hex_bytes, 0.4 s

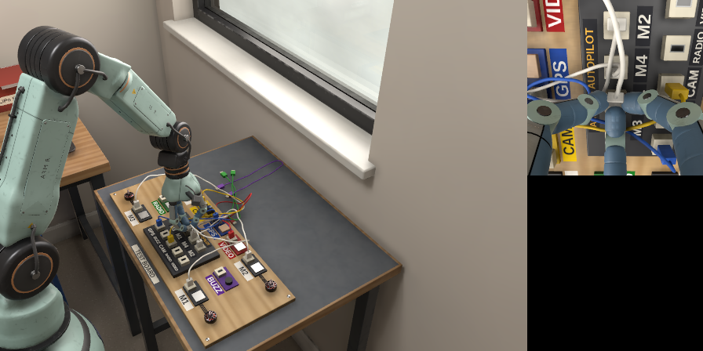R -195 876 934, 8 99 -13, -100 7 -7, 6, tips 0 -14 146, 11 8 146, -4 2 143. Base. Camera 934, 0 61 79, 100 0 0

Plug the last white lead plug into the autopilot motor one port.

7C681A7E270973C7A0FFF80080080080980A80C7EB806817800800800
